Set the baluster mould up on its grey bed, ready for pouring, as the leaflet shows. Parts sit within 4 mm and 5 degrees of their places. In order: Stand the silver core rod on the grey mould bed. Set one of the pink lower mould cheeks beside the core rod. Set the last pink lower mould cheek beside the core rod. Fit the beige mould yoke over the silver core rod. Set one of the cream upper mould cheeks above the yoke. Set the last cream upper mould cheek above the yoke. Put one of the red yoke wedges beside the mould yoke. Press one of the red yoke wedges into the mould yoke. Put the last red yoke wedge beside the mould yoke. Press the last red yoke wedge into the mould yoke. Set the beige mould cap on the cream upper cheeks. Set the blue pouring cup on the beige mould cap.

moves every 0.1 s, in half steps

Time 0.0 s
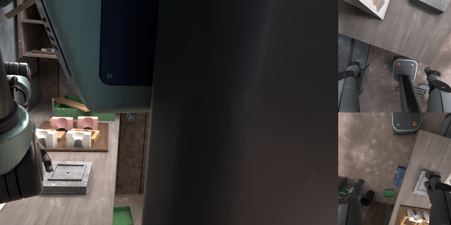C515 R491566477500600500410500457126t500425646i512574647m488574647e526534411 L413590409500600500590500543126t500575645i512426647m488426647e447551340

R500498497 L501498499
L507496475504500502500
L513496438510500505500
L520496402514500506500
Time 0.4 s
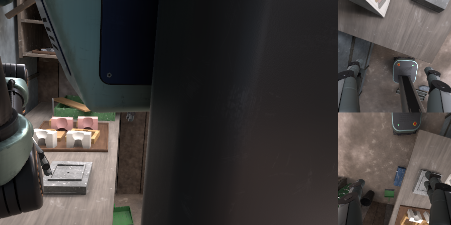C515 R491566478500600499410500457126t500425646i512574647m488574647e526534410 L415590402498600504590500543126t500575645i512426647m488426647e450553334

L525494386515500508500
L525492378517500509500
L525494381517500509500
L524496385518500508500
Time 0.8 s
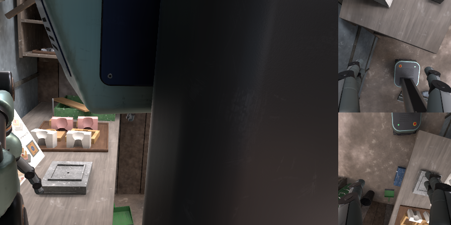C515 R491566477500600500410500457126t500425646i512574647m488574647e526534411 L420589379492598516590500543126t500575645i512426647m488426647e459554305

L522496386517500509500
L522494395515500508500
L520496410513500505500
L515498442508500503500
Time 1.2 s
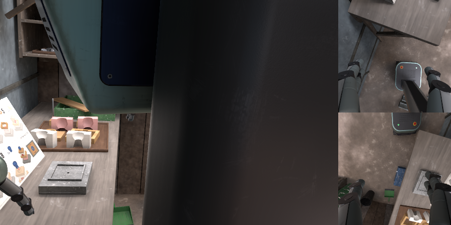C515 R491566477500600500410500457126t500425646i512574647m488574647e526533411 L424588359488596526590500543126t500575645i512426647m488426647e459543273

L508498473
L502498496
hold
R503498500
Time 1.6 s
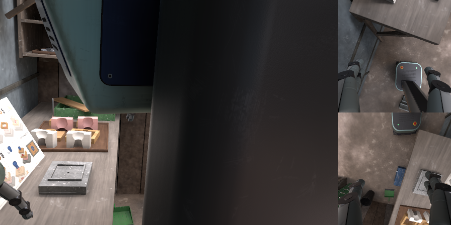C515 R491566478500600500410500457126t500425646i512574647m488574647e526533411 L424588358487595527590500543126t500575645i512426647m488426647e458540268

hold
hold
hold
R502498496 L503498494
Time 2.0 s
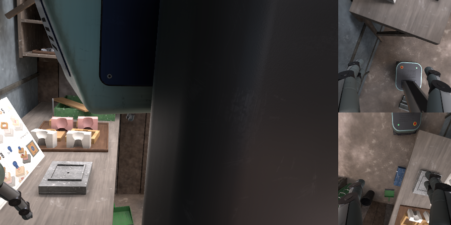C515 R491566477500600500410500457126t500425646i512574647m488574647e526533411 L424588358487595527590500543126t500575645i512426647m488426647e459540267

R502498496
hold
hold
hold
B501498502
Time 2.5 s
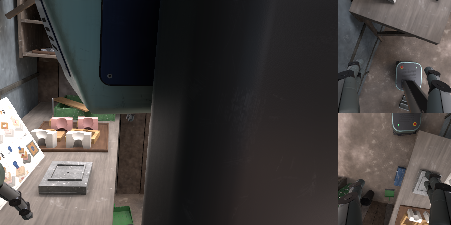C515 R491566477500600500410500457126t500425646i512574647m488574647e526534410 L424588357487595527590500543126t500575645i512426647m488426647e459540267

B502494508
B504487516
B507479524
B510472531
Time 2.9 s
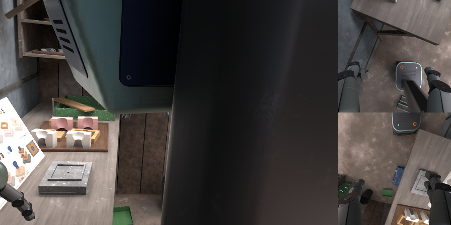C515 R487565479500600500412500452126t500425646i512574647m488574647e526534414 L427588357486595526588500548126t500575645i512426647m488426647e464540268

R510500505 B512466539
B515460547
B517455553
B519450559
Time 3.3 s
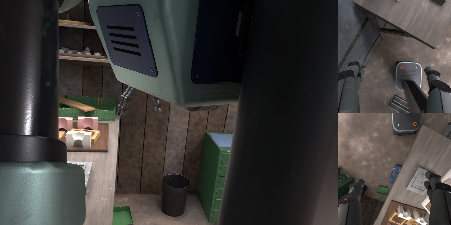C515 R479565489500600500420500441126t500425646i512574647m488574647e526534428 L436588359482595524580500559126t500575645i512426647m488426647e483540275

B521445566
B523442570
B526437576
B527435578
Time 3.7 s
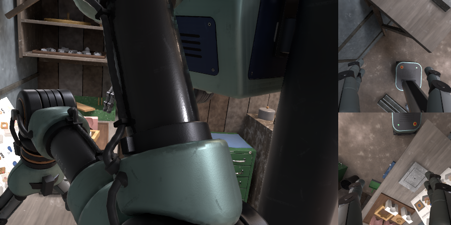C515 R463565499500600500433500426126t500425646i512574647m488574647e521533448 L447588363478595520567500574126t500575645i512426647m488426647e509540290

L501498501 B528431582
B529429585
B530428587
B529429586
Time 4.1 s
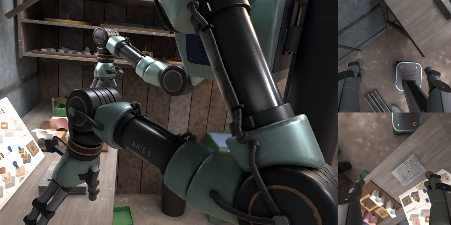C515 R443565507500600500453500412126t500425646i512574647m488574647e511533471 L460588371474595514547500588126t500575645i512426647m488426647e537540315

B529430585
B529429585
B528431582
B526434579
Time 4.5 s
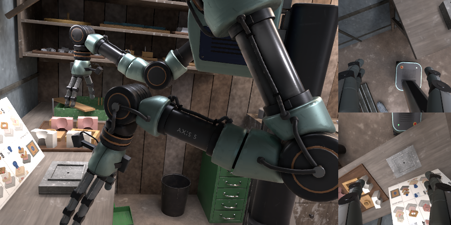C515 R421566510500600500475500403126t500425646i512574647m488574647e496533491 L469588381471595507525500597126t500575645i512426647m488426647e558540345

B526436578
B524440572
B523442569
B521447563
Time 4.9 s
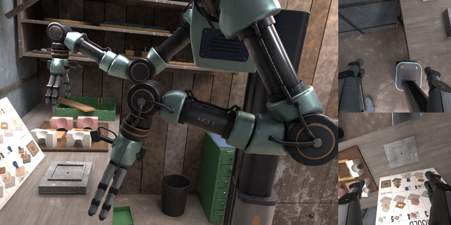C515 R402566507500600500496500400126t500425646i512574647m488574647e479533505 L475588392470595501504500600126t500575645i512426647m488426647e570540376

B519452558
B516458551
B513463544
B511470536
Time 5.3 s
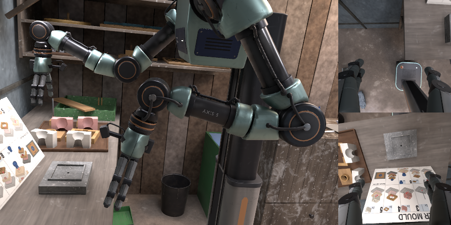C515 R389566504500600500510500400126t500425646i512574647m488574647e465534512 L478588400470595497490500600126t500575645i512426647m488426647e575540398

B509476529
B506483520
B503490511
B500495506
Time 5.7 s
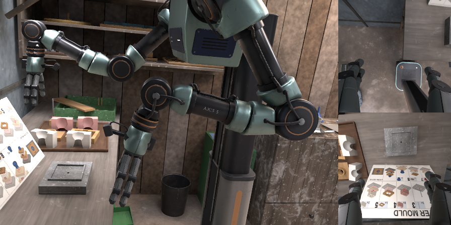C515 R385566502500600500515500401126t500425646i512574647m488574647e459534515 L479588403471595495485500599126t500575645i512426647m488426647e576539408

B497496506
B491493512
B486487521
B480482531
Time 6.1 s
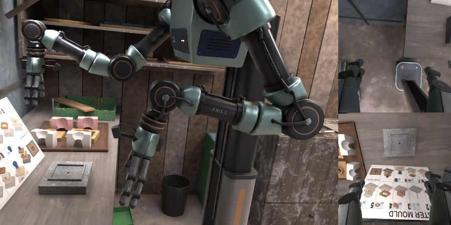C515 R387566498500600500519500402126t500425646i512574647m488574647e460534515 L486588403471596495481500598126t500575645i512426647m488426647e581539412

B475476539
B471472546
B467467553
B463463560
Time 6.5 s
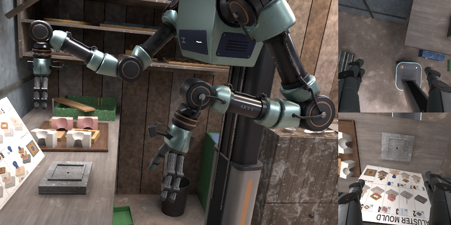C515 R395565492500600500532500405126t500425646i512574647m488574647e465534518 L506588411472595491468500595126t500575645i512426647m488426647e597539431

B459459566
B456456572
B454453577
B452451580
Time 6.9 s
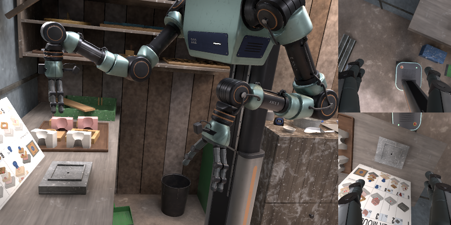C515 R409565484500600500551500414126t500425646i512574647m488574647e471534523 L534588427474595485449500586126t500575645i512426647m488426647e619539464

B449447584
B448446586
B448446587
B448446587
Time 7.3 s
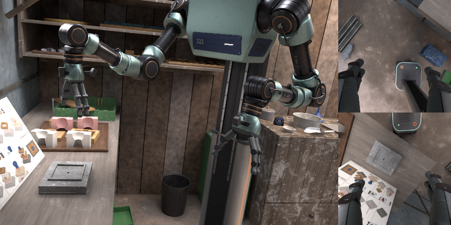C515 R428565478500600500571500429126t500425646i512574647m488574647e478534531 L563588454479595479429500571126t500575645i512426647m488426647e635540510

B447446587
B448446586
B448446586
B451449582
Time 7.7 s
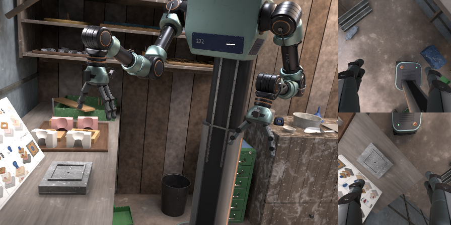C515 R447565477500600500586500448126t500425646i512574647m488574647e483533541 L584588486484595475414500552126t500575645i512426647m488426647e640540559

B453452578
B455454574
B457457570
B460461564
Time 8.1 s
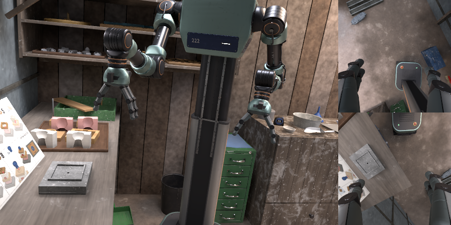C515 R462565480500600500594500467126t500425646i512574647m488574647e484533550 L594588517490595472406500533126t500575645i512426647m488426647e635540601

B464465558
B469469551
B474474543
B478479535
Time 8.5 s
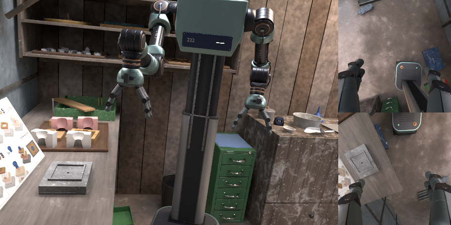C515 R472565483500600500598500481126t500425646i512574647m488574647e485533556 L598588539494595470402500519126t500575645i512426647m488426647e625540629

B483485526
B488490518
B494495509
hold
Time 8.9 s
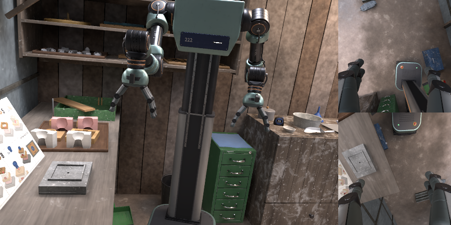C515 R475565485500600500599500485126t500425646i512574647m488574647e484534559 L598588546496595470401500515126t500575645i512426647m488426647e621540639

hold
hold
hold
hold
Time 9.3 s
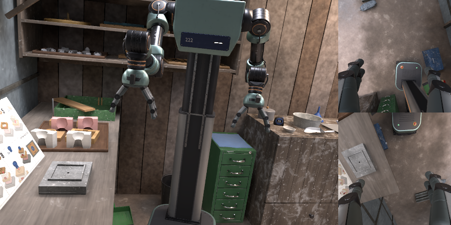C515 R476566484500600500599500485126t500425646i512574647m488574647e484534559 L598588545496596471401500515126t500575645i512426647m488426647e621540639

hold
hold
hold
hold
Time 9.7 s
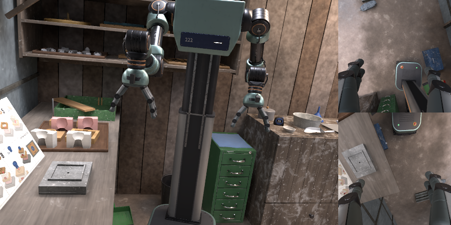C515 R476566484500600500599500485126t500425646i512574647m488574647e485534559 L598588546496595471401500515126t500575645i512426647m488426647e621540639

hold
R500500503 L500500503
R500510503e500512500 L500510503e500512500
R500526503e500528500 L500526503e499530499
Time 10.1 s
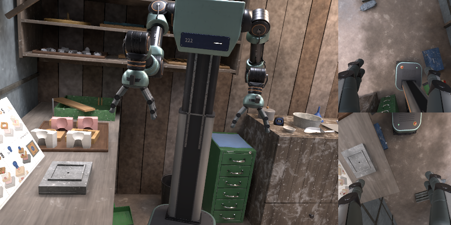C515 R476567484500600500599500485126t500425646i512574647m488574647e485534559 L598589546496595471401500515126t500575645i512426647m488426647e621540640

R500542503e500542500 L500542503e499544499
R500548503e500546500 L499548501e497546500
R500544503e500544500 L499546501e499544499
R500534503e500540497 L500534503e503544497
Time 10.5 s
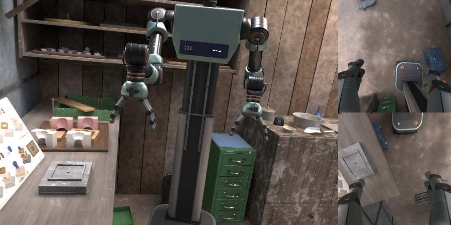C515 R476577484500600500599500485126t500425646i512574647m488574647e485543559 L598599545495596471401500515126t500575645i512426647m488426647e620549640

R500516503 L500518503e503528497
hold
hold
hold
hold
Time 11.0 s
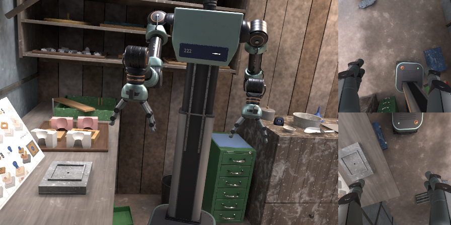C515 R476578485500600500599500485126t500425646i512574647m488574647e485546559 L598600546495595471401500515126t500575645i512426647m488426647e621552640

R470514520t500503500i500497500m500497500
R455520528t500512500i500489500m500489500
R465516524i500488500m500488500
Rt500510499i500489499m500489499
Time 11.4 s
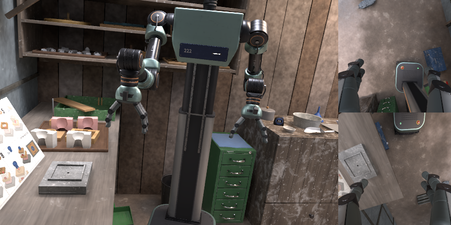C515 R470581488500600500599500485113t500435646i512564647m488564647e480549562 L598600545496595471401500515126t500575645i512426647m488426647e621552639

Rt500507499i500490499m500490499
R503498500t500506500i500489500m500489500
Rt500506500i500488500m500488500
Rt500506500i500487500m500487500
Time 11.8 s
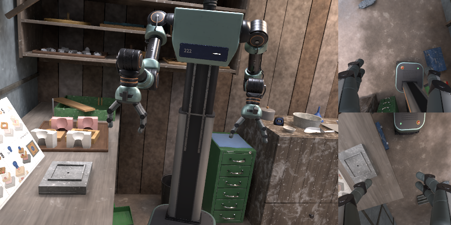C515 R470581488500600500599500485092t500442646i512552647m488552647e480549562 L598600545496595471401500515126t500575645i512426647m488426647e621552639

R499498501t500507500i500488500m500488500
R497500500t500508500i500488500m500488500 L500498503
Rt500509500i500488500m500488500
Rt500509500i500488500m500488500
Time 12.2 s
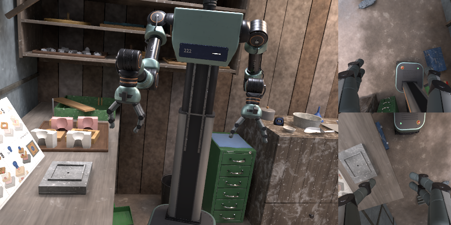C515 R470581488500600500599500485069t500451646i512538647m488538647e480549562 L598600546496595471401500515126t500575645i512426647m488426647e621552639

R501498501t500509500i500488500m500488500
Rt500509500i500489500m500489500
Rt500512500i500495500m500495500
R494500508t500512500i500495500m500495500
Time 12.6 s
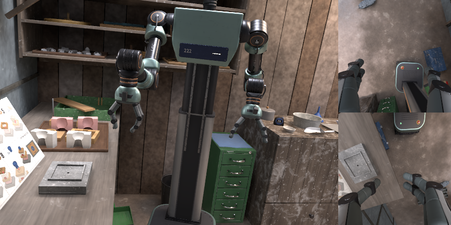C515 R470581487500600500599500485046t500462646i512525647m488525647e480549562 L598600546496595471401500515126t500575645i512426647m488426647e621552639

R470510523t500512500
R442522543t500502499
R420532558500498500500t500510498i500491498m500491498
R411534566503498500500t500502500i500499500m500499500
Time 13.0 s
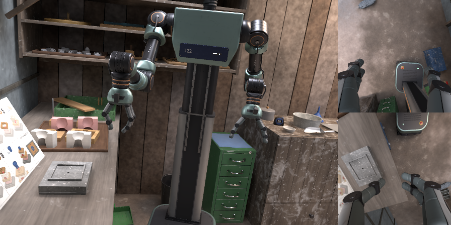C515 R460585494500600500599500485033t500472645i512522646m488522646e472553569 L599600545495595471401500515126t500575645i512426647m488426647e621552639

R410534568504498499500t500510498i500494498m500494498
R414534569506496500500t500501501i500504501m500504501
R418532571507494499500
R421530574507494499500
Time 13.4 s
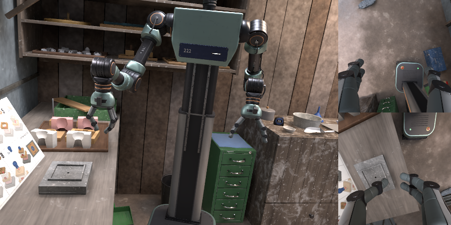C515 R442593508501600504599500488027t500477645i512521646m488521646e456555581 L598600546496595471401500515126t500575645i512426647m488426647e621552639

R422528578510494499500
R425526581511492500500
R426524582513490499500
R431522584513490499500
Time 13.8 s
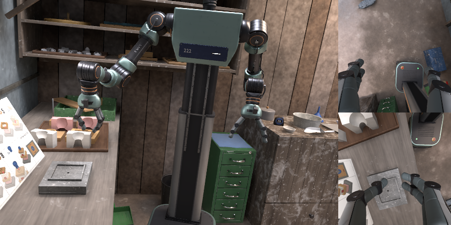C515 R426598524501599511600500494029t500476645i512523647m488523647e442553594 L598600546496595471401500515126t500575645i512426647m488426647e621552639

R432522588516490499500
R435520588517488501500
R436518593520486501500
R440516591523484501500
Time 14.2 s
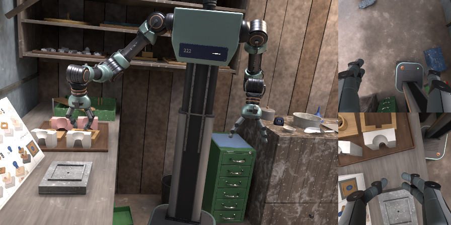C515 R412603543500597523600500502029t500476645i512523647m488523647e432547606 L598600546496595471401500515126t500575645i512426647m488426647e621552639

R442516593524484502500
R445514593524482502500
R446512594525480504500
R449510595527480505500
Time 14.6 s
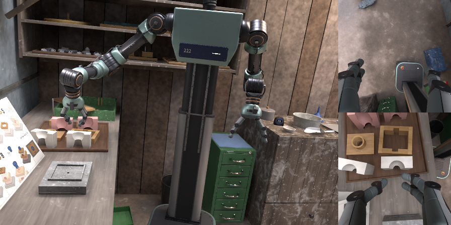C515 R400606562494592539599500515029t500476645i512523647m488523647e426542614 L598600546496595471401500515126t500575645i512426647m488426647e621552639

R451508597529480508500
R450508599532478508500
R456506593531476510500
R459504591531476510500
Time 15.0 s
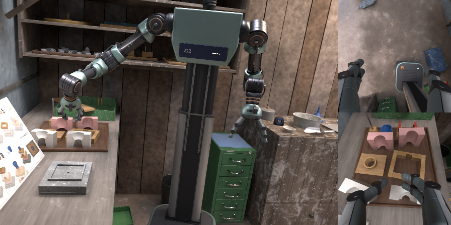C515 R389608582482581556595500530029t500476645i512523647m488523647e425540622 L598600546496595471401500515126t500575645i512426647m488426647e621552639

R462504585529476511500
R463504584529478514500
R466502581529478514500
R468500577528478515500
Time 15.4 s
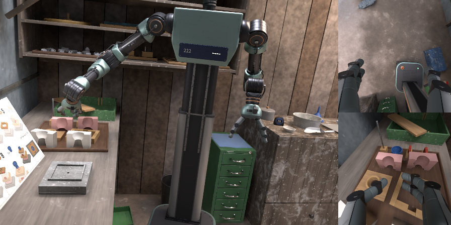C515 R381609599466566567589500545029t500476645i512523647m488523647e425539629 L598600546496595471401500515126t500575645i512426647m488426647e621552639

R466500575529476517500
R468500571528476518500
R468500568526476519500
R468500565525478521500
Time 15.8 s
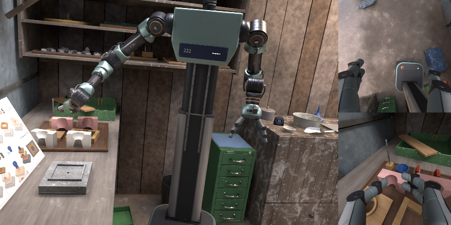C515 R373609614448547571581500559029t500476645i512523647m488523647e428540636 L598600546496595471401500515126t500575645i512426647m488426647e621552639

R467500564525478521500
R465500563525476521500
R464500558523476522500
R464500555522476523500
